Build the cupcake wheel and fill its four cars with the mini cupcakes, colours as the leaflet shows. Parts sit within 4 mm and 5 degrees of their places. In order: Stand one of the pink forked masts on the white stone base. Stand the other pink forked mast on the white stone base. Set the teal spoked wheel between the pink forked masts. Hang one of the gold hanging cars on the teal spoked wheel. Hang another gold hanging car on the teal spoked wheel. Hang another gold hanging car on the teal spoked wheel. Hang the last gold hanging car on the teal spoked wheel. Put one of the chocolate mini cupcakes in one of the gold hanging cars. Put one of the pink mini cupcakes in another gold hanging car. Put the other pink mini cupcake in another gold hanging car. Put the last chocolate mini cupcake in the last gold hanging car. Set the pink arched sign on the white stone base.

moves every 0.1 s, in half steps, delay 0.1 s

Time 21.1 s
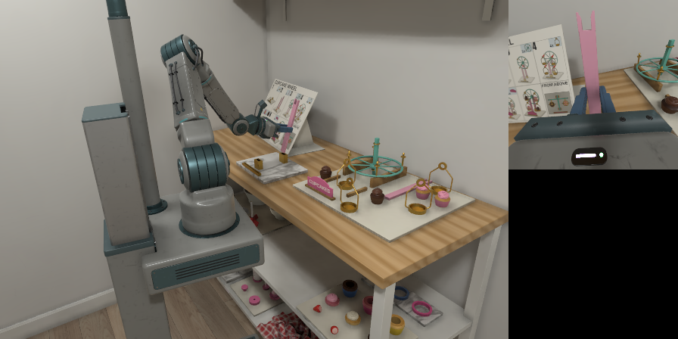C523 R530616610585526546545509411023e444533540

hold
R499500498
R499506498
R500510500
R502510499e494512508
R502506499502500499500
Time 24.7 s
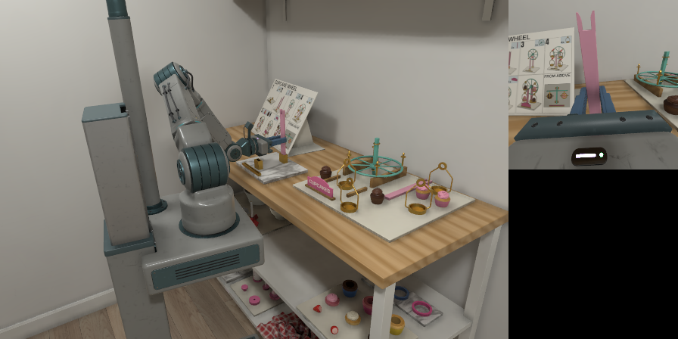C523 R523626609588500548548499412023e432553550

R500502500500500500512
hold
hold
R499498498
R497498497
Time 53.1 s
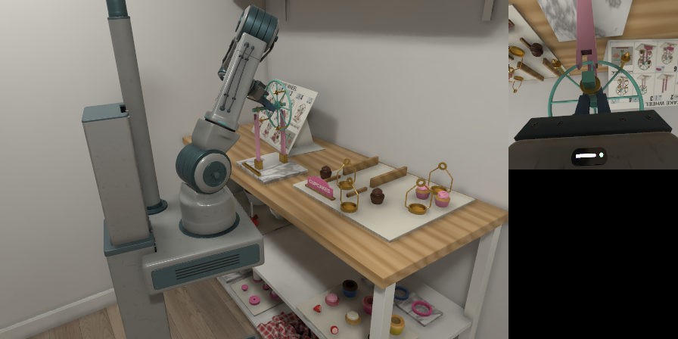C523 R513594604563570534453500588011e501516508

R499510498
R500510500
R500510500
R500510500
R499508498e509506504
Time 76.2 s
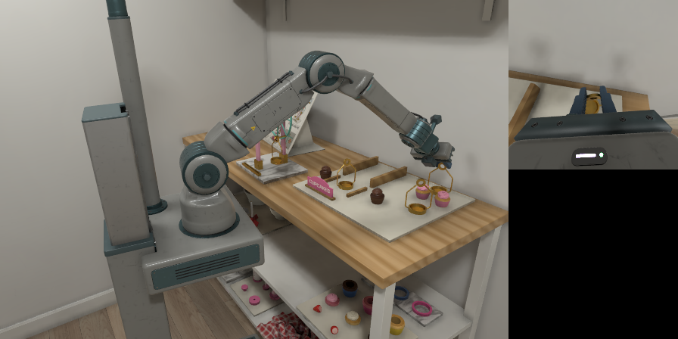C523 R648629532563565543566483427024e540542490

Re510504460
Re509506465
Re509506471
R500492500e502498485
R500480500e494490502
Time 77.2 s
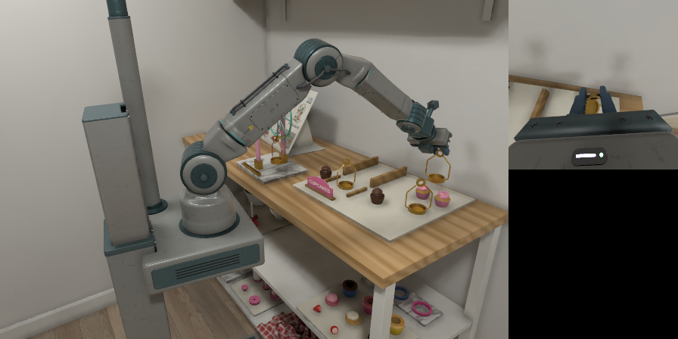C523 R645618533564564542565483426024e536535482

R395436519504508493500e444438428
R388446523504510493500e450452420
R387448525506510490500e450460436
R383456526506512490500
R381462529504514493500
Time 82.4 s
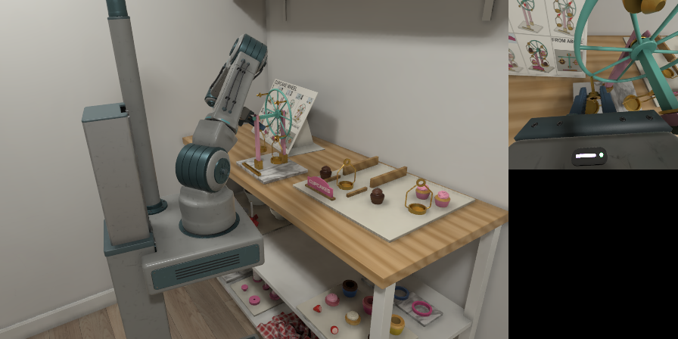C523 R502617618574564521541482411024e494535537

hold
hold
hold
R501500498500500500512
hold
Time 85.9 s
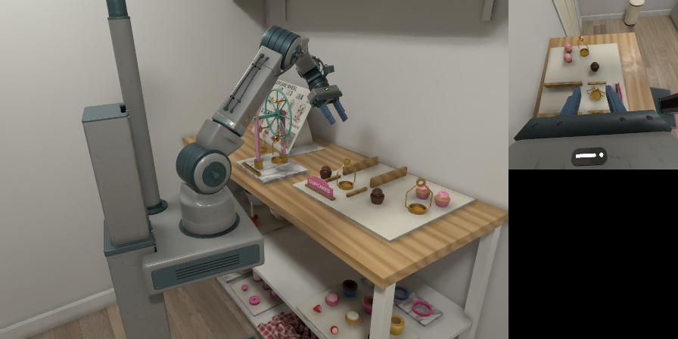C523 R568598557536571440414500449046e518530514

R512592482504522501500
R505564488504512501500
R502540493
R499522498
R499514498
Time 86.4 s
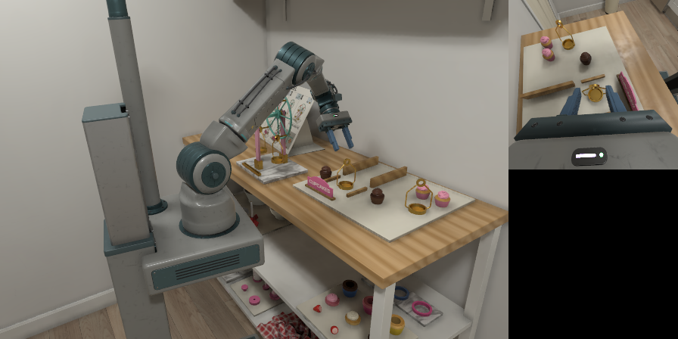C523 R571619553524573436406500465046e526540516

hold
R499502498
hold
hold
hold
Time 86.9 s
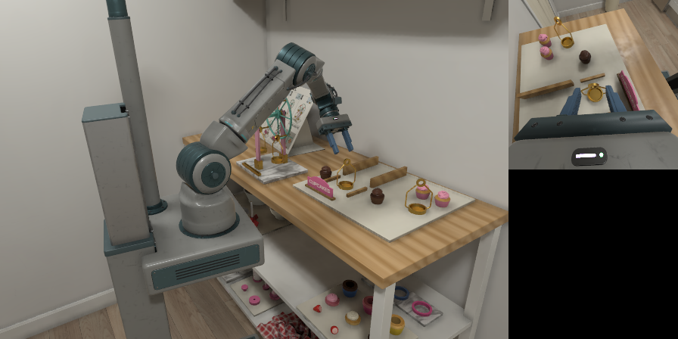C523 R571621553524573436406500465046e526540516

R503508495
R505516486
R509526477498500501500
R509528473
R509528473
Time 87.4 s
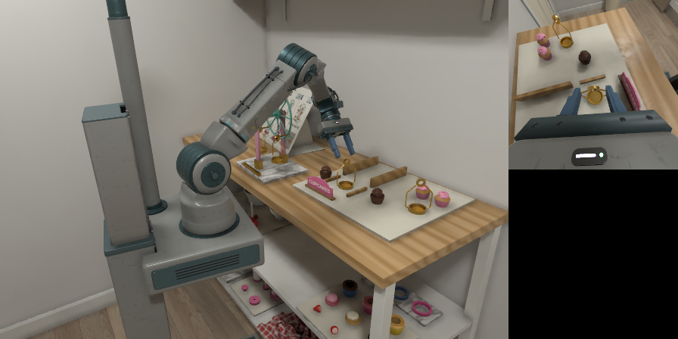C523 R572625550524573436406500465046e527541515

R509524477
R504518484
R502510493
R501504498
hold
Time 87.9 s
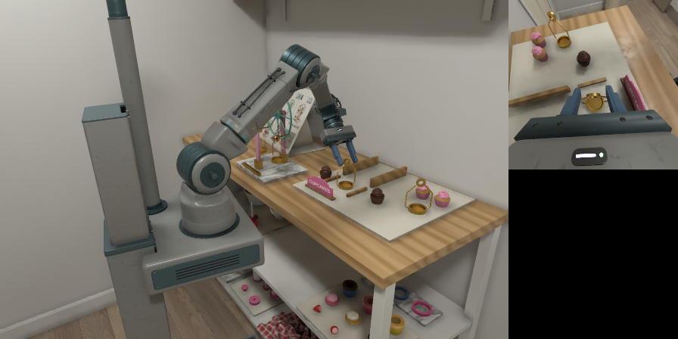C523 R574629545524573436406500465046e529542514

R499500498500500500460
R499500498500500500460
R500500500500500500465
hold
hold
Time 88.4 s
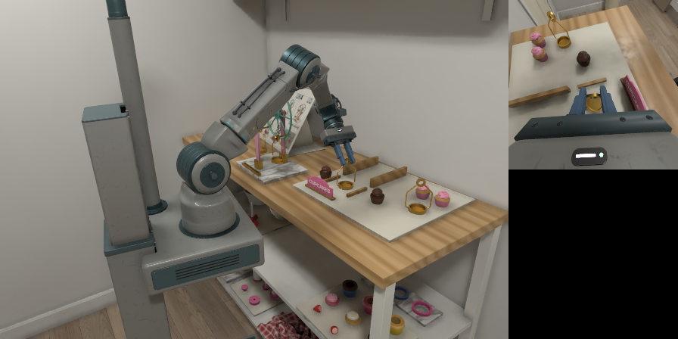C523 R574629545524573436406500465025e529542514

hold
R500492500
R500480500
R501460502500498500500
R500442508500494500500
R502420524500484500500
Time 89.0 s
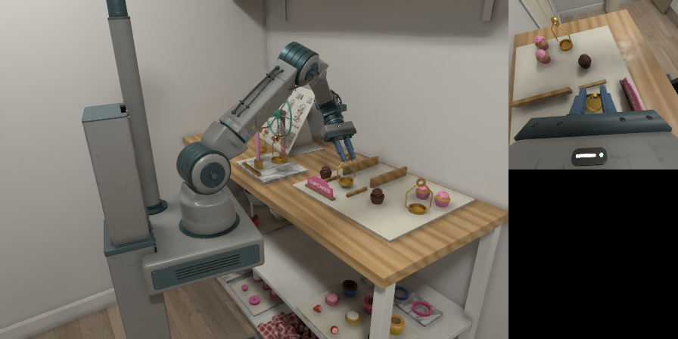C523 R574624546525573436407500464025e528540513

R501404543500476500500e474468494
R495394561500468500500
R487390569500462500500
R469390570500460500500
R448394561500458500500
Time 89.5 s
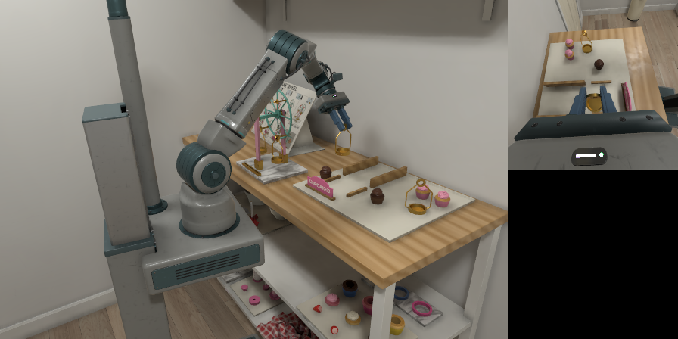C523 R573599559540573444419499441025e520531513

R422410549500456500500
R402426536500454500500
R384448522500454500500e433438456
R375466512500454500500e431442450
R371484503500456500500e429446448
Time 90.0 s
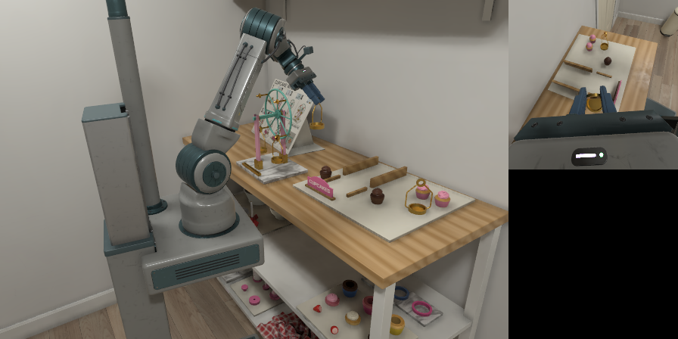C523 R550580569558573464448500415025e504517507

R368492501501456502500
R366496500501458502500
R368498499501458502500
R366502502500458500500
R370504507500458500500
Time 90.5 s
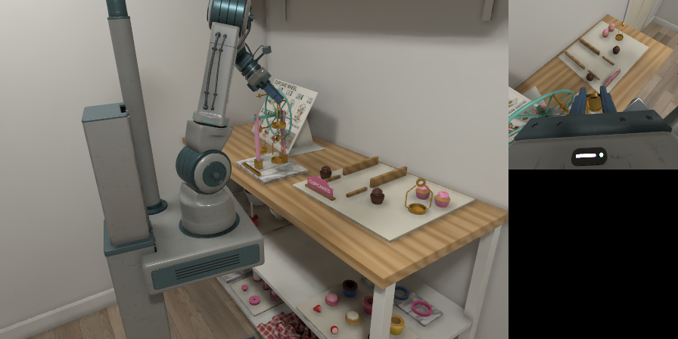C523 R516578570567573489484500401025e485505495

R381510520499460502500
R403514531499462502500
R443518544501464502500
R483518546500464500500
R527514534500462500500
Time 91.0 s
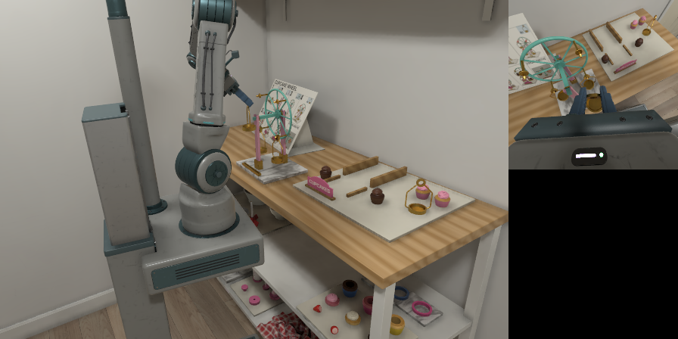C523 R492581577567573512518500402025e476503492

R560510524500460500500
R576502513502464499500
R578500513502470499500
R561500513500482500500
R540500512e520502499
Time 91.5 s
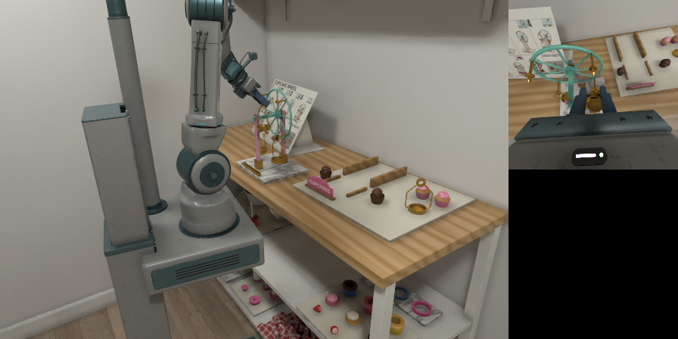C523 R508583582561573531546500411025e474501486

R523498509e522504505
R514498507
hold
hold
R500500500
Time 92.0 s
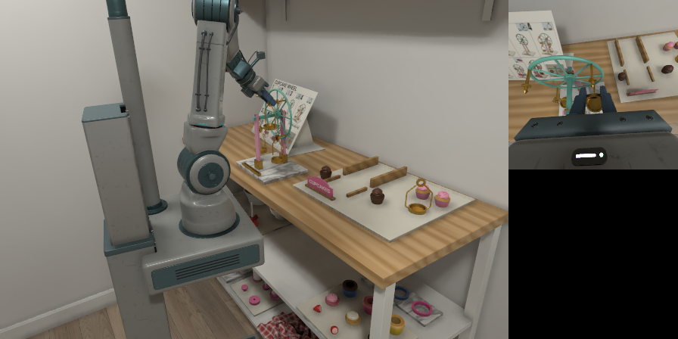C523 R512583584560573532547499412025e478502486

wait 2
R509500504502500499500
R517500508501500498500
R524502512
R522500513
R520500511
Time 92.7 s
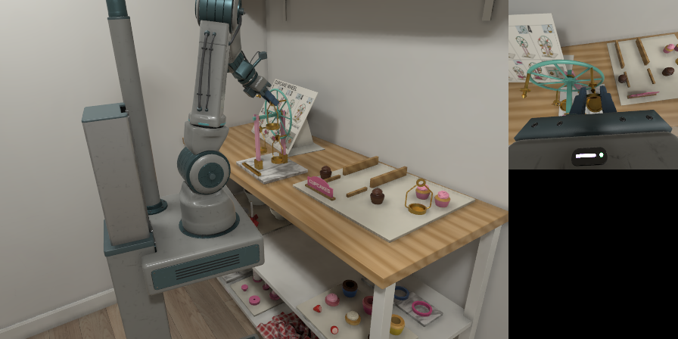C523 R514583585561573532547499412025e480503487

R515500509
R509504504
R504506501
R501508496
R503506495
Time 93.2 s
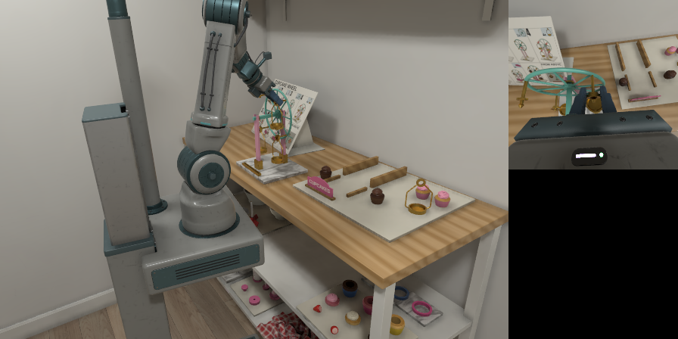C523 R518584588561572532547499412025e483504489

R505506495
R503504495
hold
R499500498
hold
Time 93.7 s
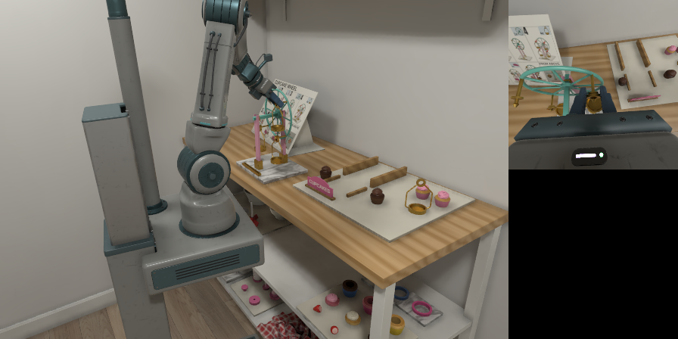C523 R519586587561572532547499412025e483503489

hold
hold
hold
R500500500500500500511
hold
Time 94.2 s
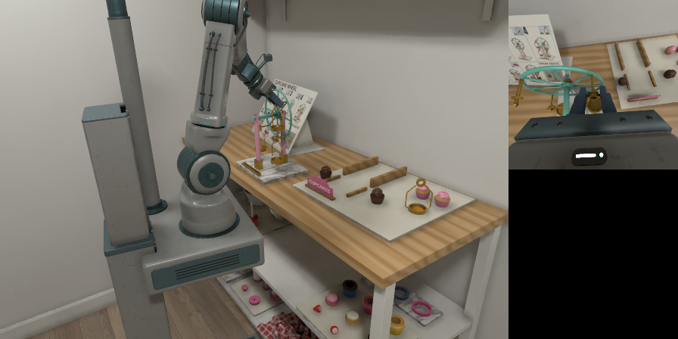C523 R518586586561572532547499412025e483503489

hold
hold
R497494497
R490486494
R480474487
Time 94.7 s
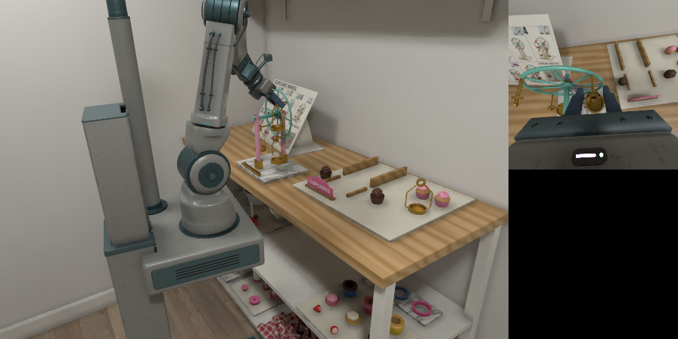C523 R518586586561573532547499412036e482503488

R472464480
R486464477501498502500
R517474477501496502500
R555488482500494508510
R585498492502494514500
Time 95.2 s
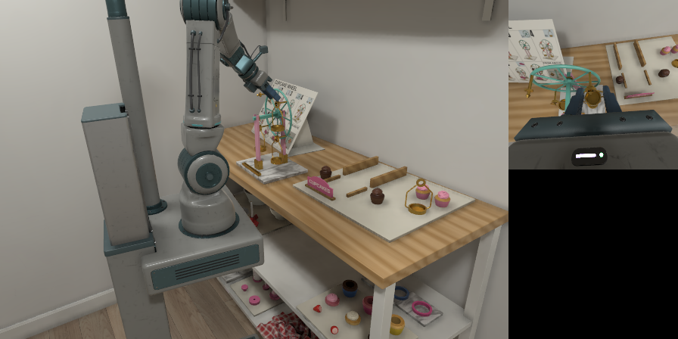C523 R515578582560573533548500412036e471501482

R606504503504494522500
R619508512506494531500
R600508511506496530500e603520500
R553504505
R511500501
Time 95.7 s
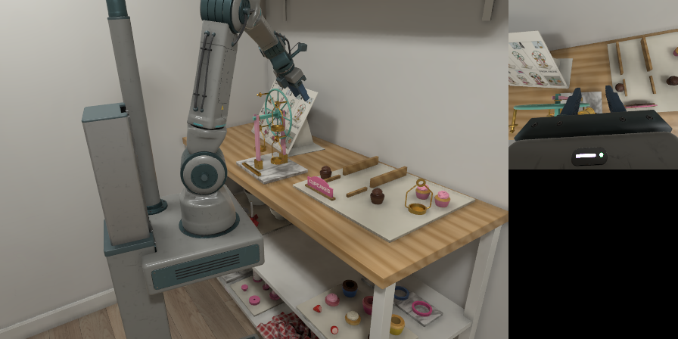C523 R541579582542582538551513415046e486503481

hold
hold
hold
hold
R500500500
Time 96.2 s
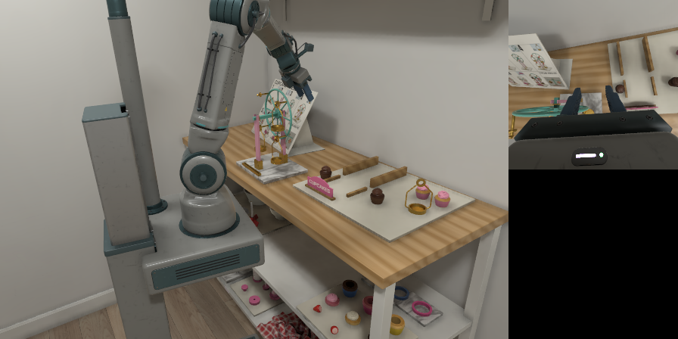C523 R542579583541582539551514415046e489504481

R510500499502500499500
R525502500504500499500
R543506497507500496500
R559510497509500494500
R577512493511500493500e521506501
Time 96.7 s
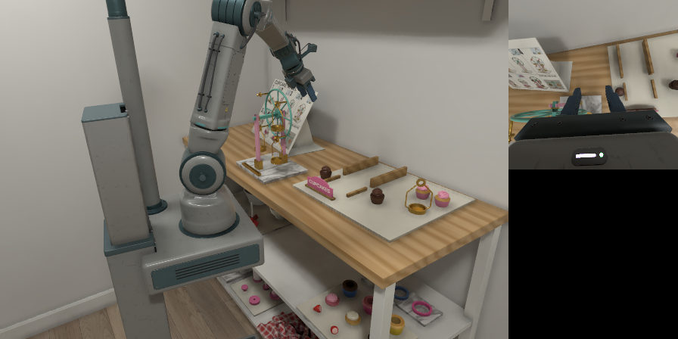C523 R547579583542581541552516416046e490504481

R592514488514498490500e525508502
R607518481515496488500e531512500
R618524469514496484500
R626528461516496481500
R627532448515496479500
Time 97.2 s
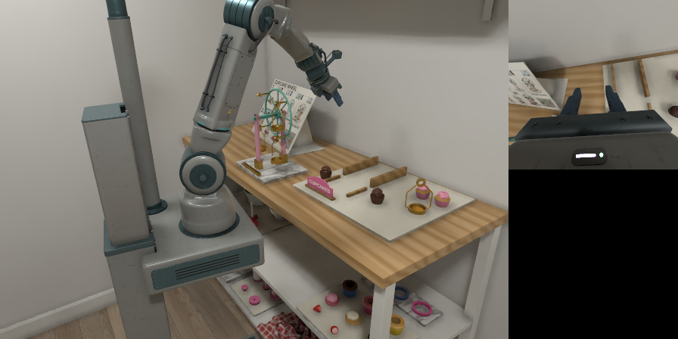C523 R571584578548572550555520419046e498507481

R627536434515494478500
R626542422512492476500
R621546409510490475500
R612548399508488473500
R599546389505488472500e551532499
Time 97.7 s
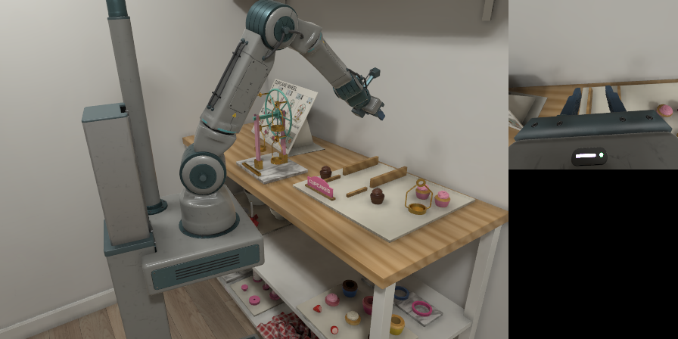C523 R602594561557555561563517425046e511513480

R586546387503486472500e551534505
R569542393502484477500e549536512
R558538398499482480500e547540513
R545534404495480483500e544542518
R531530413493478487500e541542522
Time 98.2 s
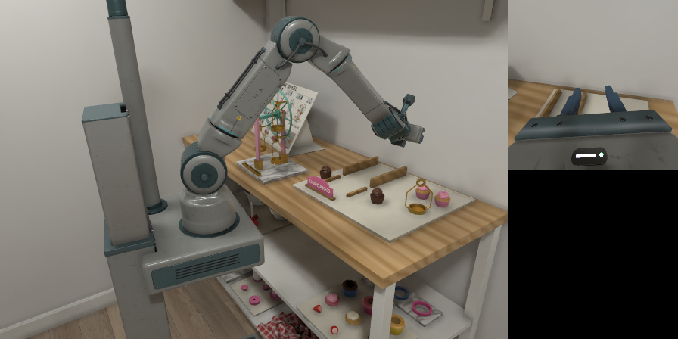C523 R621604536559542569574506433046e524522481

R519528421490476492500e537540523
R508526426486474495500e533540524
R496524431485472498500e530538527
R488518437484472502500e526536528
R483514442481474507500e522534527
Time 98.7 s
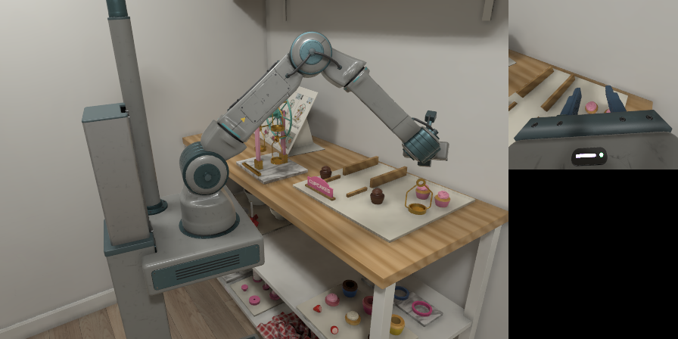C523 R626612513545545577588493453046e533532487

R479510450482476509500e518532528
R477506458482478509500e516530529
R477504467482480511500e513526526
R480500470482482511500e509522520
R481496476482486511500e507520521
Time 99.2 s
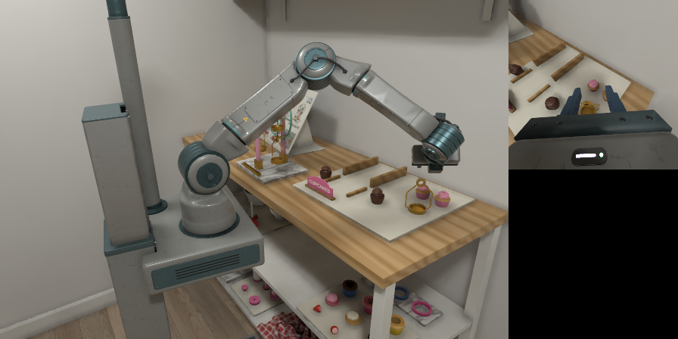C523 R621614501525559576596494473046e537540493

R482496480486488510500e505518519
R484496488490492509500e504514515
R489498490491494506500e503508510
R495498495495496503500e502504506
hold
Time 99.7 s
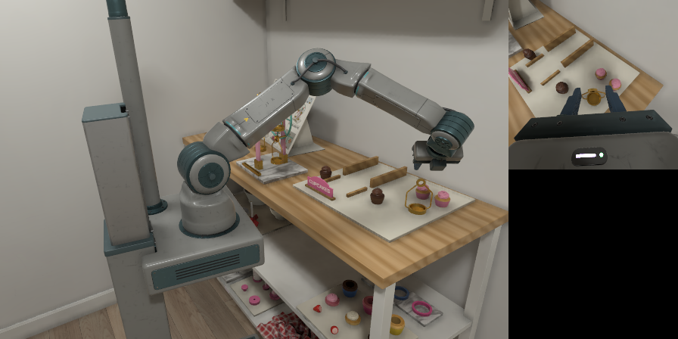C523 R617614497513570571599500483046e539543498

hold
R500510500
R499522504
R499536513501500502500
R501544518
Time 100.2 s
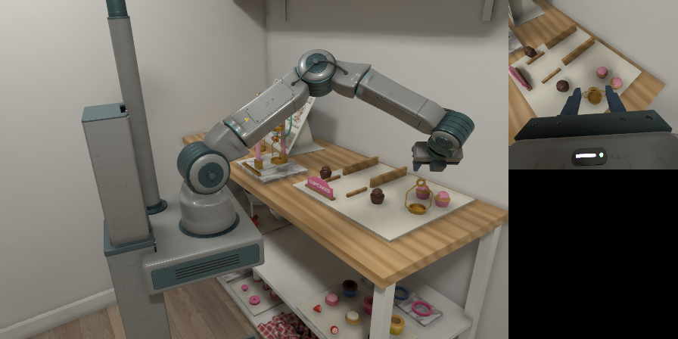C523 R617615497512570570599500484046e539544498

R502548524
R503546528
R503540526
R503530520
R501518512
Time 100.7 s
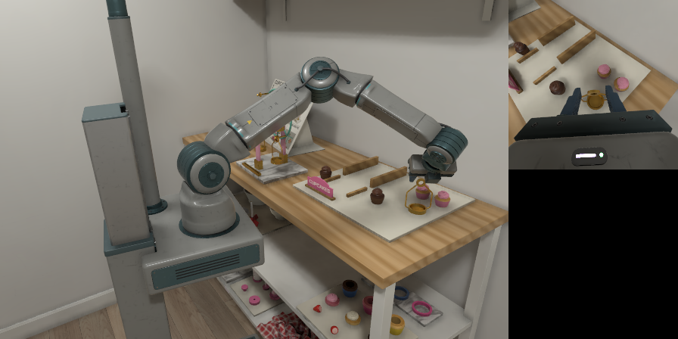C523 R617627503511570570599501484046e541550501

R502510506
hold
hold
R500498500500500500460
R500498500500500500460
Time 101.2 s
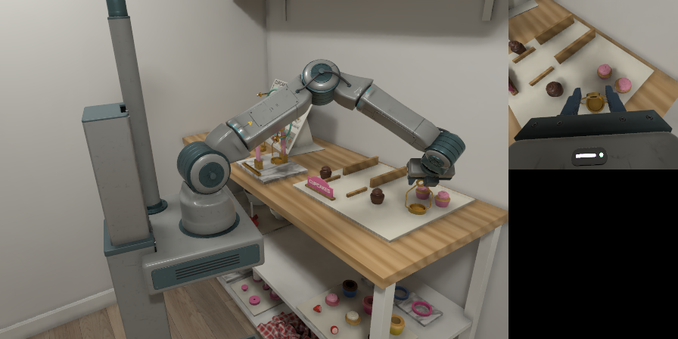C523 R618629504511570570599501484046e542551502

R500500500500500500466
hold
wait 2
Re500494492
Re498476469
Re497464449
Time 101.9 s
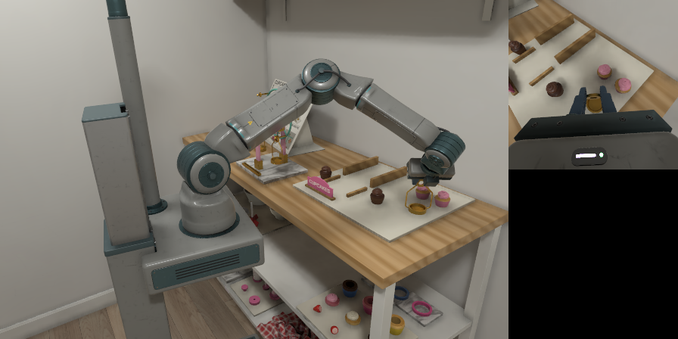C523 R618629504511570570599501484025e542550501

Re497460439
R499500498e496464437
Re496470437
Re496476437
Re496480437
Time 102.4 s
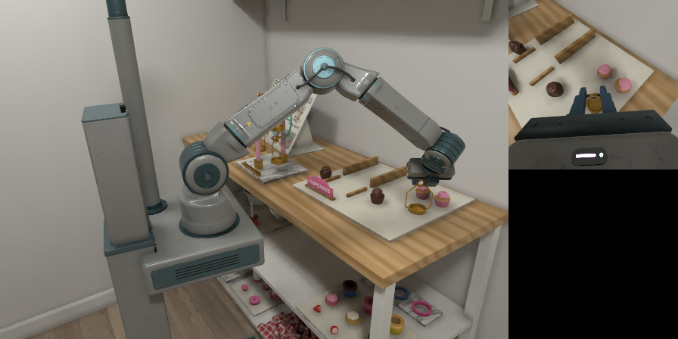C523 R618629504511570570599501484025e540542487

Re498482436
Re498486438
Re498492438
Re497496439
Re498500438
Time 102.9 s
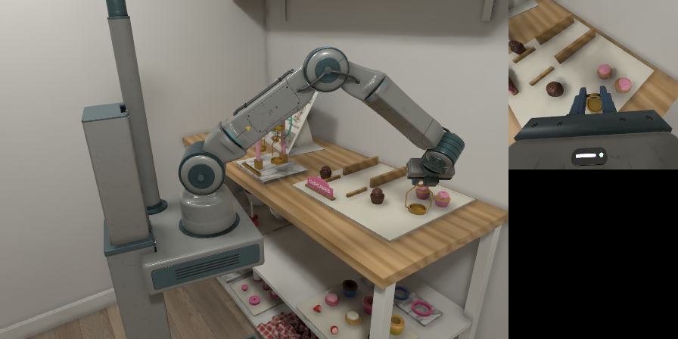C523 R617629505511570570599501484025e539538472

R501500498e498502438
Re499506440
Re499508440
Re498512443
Re498514443
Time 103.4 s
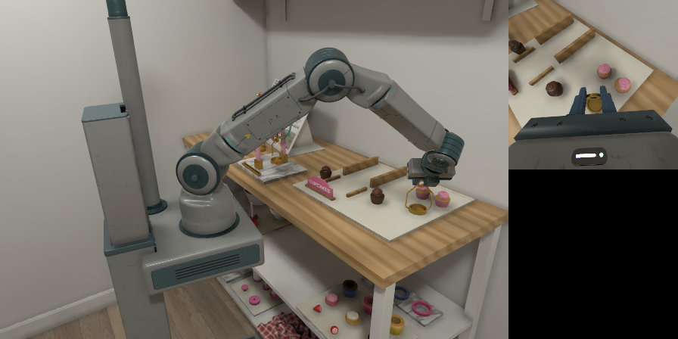C523 R618629504511570570599501484025e539538456

Re498518445
R500494500
R500484500
R501464504
R501444504500502500500
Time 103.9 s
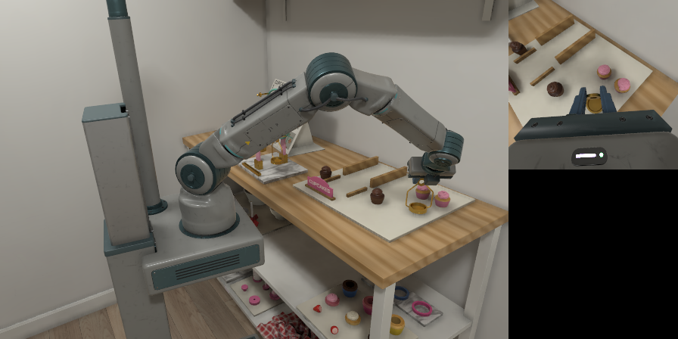C523 R618627504511570570599501484025e538540447

R505420513501506498500
R512400530503512495500
R515388550506516492500e462450522
R517384564510520489500
R515384573512524484500
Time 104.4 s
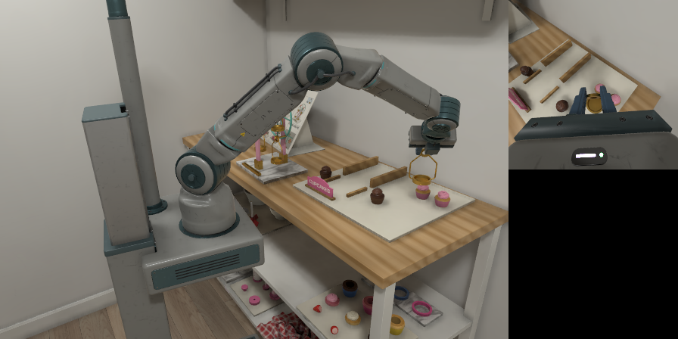C523 R620604512520568571597498475025e531530452

R507386581514528482500
R495390586515530479500
R484394589517530479500
R471400588517528477500
R457408588519528477500e442464499
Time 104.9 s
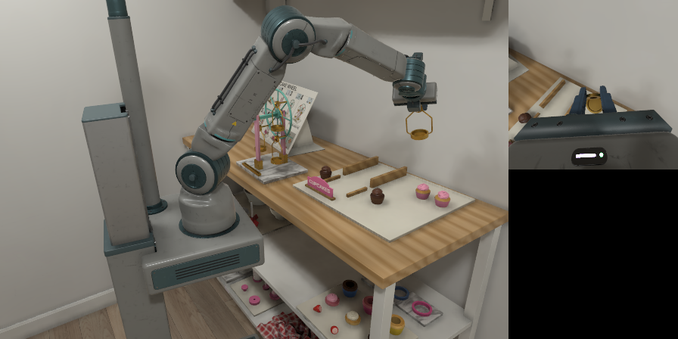C523 R620577533548553570586487451025e517517459

R452424577515524479500e458478480
R453448560511518487500e487498458
R461462547508514490500e517522438
R460462544508512490500e530532434
R442450554509514487500e522524459
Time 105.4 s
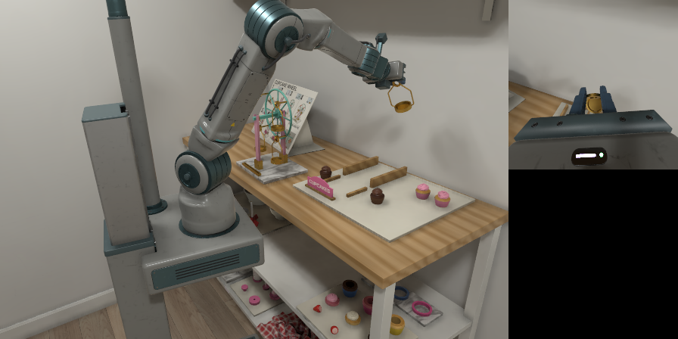C523 R610562549565539565575481436025e509513454

R421440570511514485500e510506491
R409444577511514485500e492490519
R409452571508512490500e477478537
R406460566505510495500
R399462565501506498500
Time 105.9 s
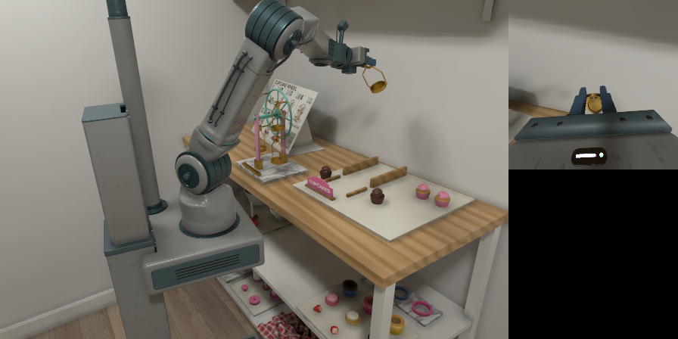C523 R589549566577526558564479426025e510514452

R393468565500506500500
R387474565499504504500e434466556
R382480564496504509500e439474551
R381484560495502514500e446480545
R376490557494502518500e453484543
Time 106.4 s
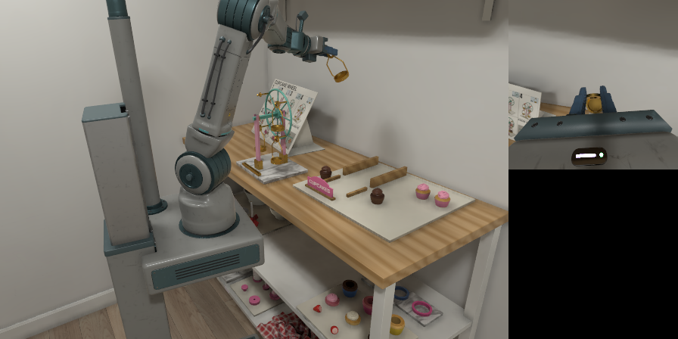C523 R564542581579528555561480423025e494505466

R375496553493502520500e465490540
R372504548493502522500e475494540
R371508544494504524500e484500541
R369514538494504524500e494502547
R369520536492506527500e503508553
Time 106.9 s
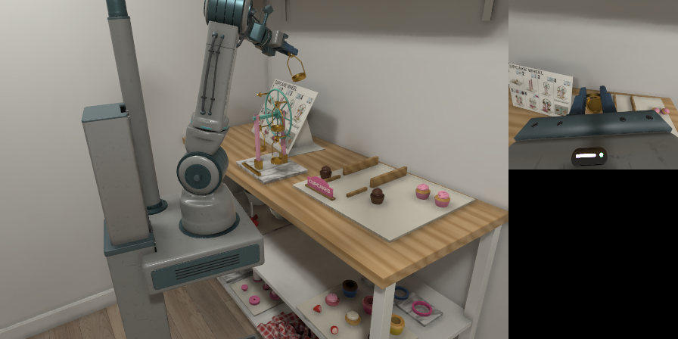C523 R529542595573547551562488422025e486502477

R370528534492508527500e512512563
R372536533494508526500e517518574
R381554535495510522500e520526586
R396570537495512520500
R425592536496514517500
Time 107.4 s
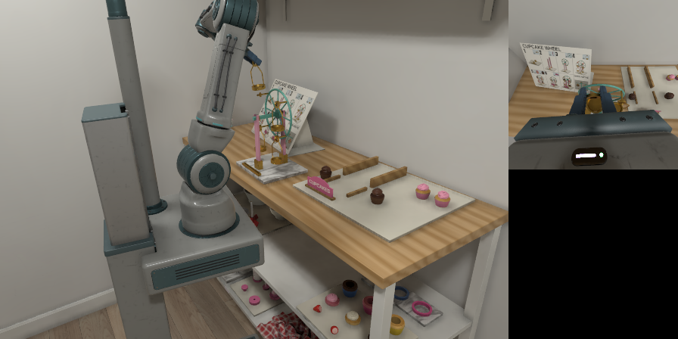C523 R497552604564564542557497418025e489506494

R458606529498514515500
R497604521499512511500
R523592519500510506500e530534546
R534568518
R531546515501502502500
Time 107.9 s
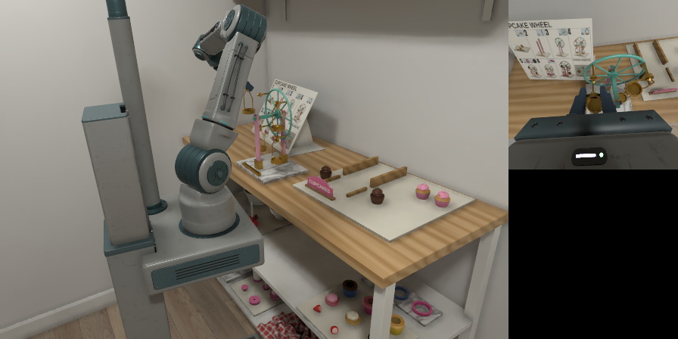C523 R493576611562570534548500412025e494515512

R521522509
R512510505
R505504503
hold
R499500498
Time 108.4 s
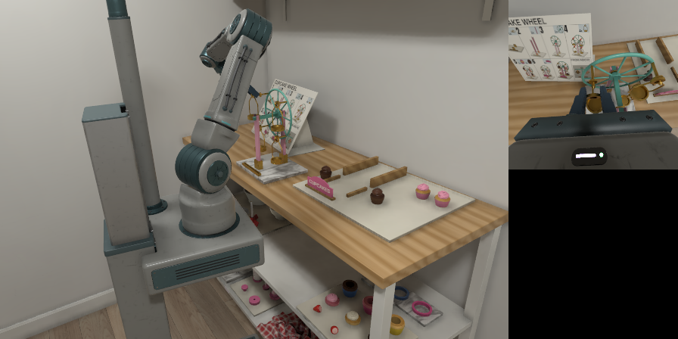C523 R497581613562571534548501412025e497518515

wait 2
R509502504
R517506508498500499500
R523506510
R522502513
R521498509
